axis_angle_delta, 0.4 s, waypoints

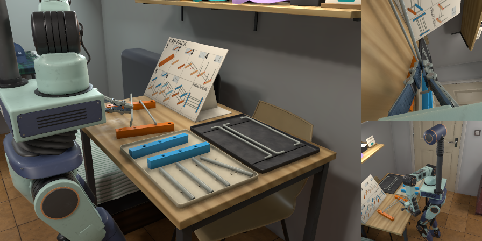R 301 199 79, 81 -55 -19, 16 -10 98, 6. Base. Camera -189 -873 498, 52 77 -37, 83 -56 0

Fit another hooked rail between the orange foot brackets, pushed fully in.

position: -0.2 2.1 -0.4; rotation: -0.29 -0.36 0.89 10.6; gripper: 0.0
base: 0.0 0.0 0.0
